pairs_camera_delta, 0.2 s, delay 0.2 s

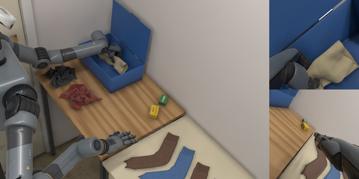R -87 277 1633, 10 61 79, 76 -56 34, 29, tips 58 103 74, 34 144 95, 6 153 102, -22 144 97. L -118 -173 2164, -7 71 70, -80 38 -47, 0, tips 17 -38 122, 24 -54 124, 6 -53 123, -14 -60 120. Base. Camera 2242, 7 -71 -70

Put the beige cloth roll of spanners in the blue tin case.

R: position x=+0 y=+0 z=+0 rotation rx=-0.1 ry=+0.1 rz=+0.0 thumb thumb_x=+1 thumb_y=+0 thumb_z=+0 index index_x=+0 index_y=+0 index_z=+0 ring ring_x=+0 ring_y=+0 ring_z=+0 | L: position x=+2 y=+1 z=+4 thumb thumb_x=+2 thumb_y=-13 thumb_z=-5 index index_x=-1 index_y=+10 index_z=-4 middle middle_x=+0 middle_y=+3 middle_z=-2 ring ring_x=+0 ring_y=+1 ring_z=-1 | base forward=+0 left=+0 turn_left=+0.0
